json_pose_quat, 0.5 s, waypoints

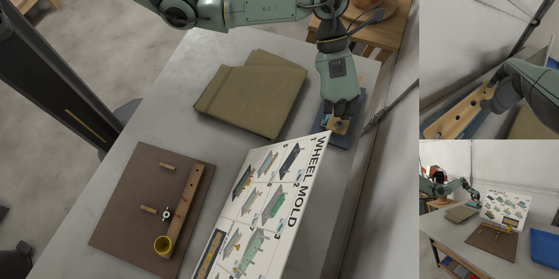R 552 -636 99, 19 -18 -97, -56 -82 4, 23, tips 19 26 148, 20 84 149, 8 53 90, -13 49 80. Base. Camera 120 -783 714, 13 39 -91, 85 -52 -10
{"arm": {"position": [0.552, -0.636, 0.099], "rotation": [0.059, 0.948, -0.291, 0.118], "gripper": 0.023, "thumb": [0.019, 0.026, 0.148], "index": [0.020, 0.084, 0.149], "middle": [0.008, 0.053, 0.090], "ring": [-0.013, 0.049, 0.080]}, "base": [0.000, 0.000, 0.000]}

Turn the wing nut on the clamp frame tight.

{"arm": {"position": [0.519, -0.655, 0.098], "rotation": [0.058, 0.948, -0.289, 0.119], "gripper": 0.024, "index": [0.019, 0.086, 0.150]}}
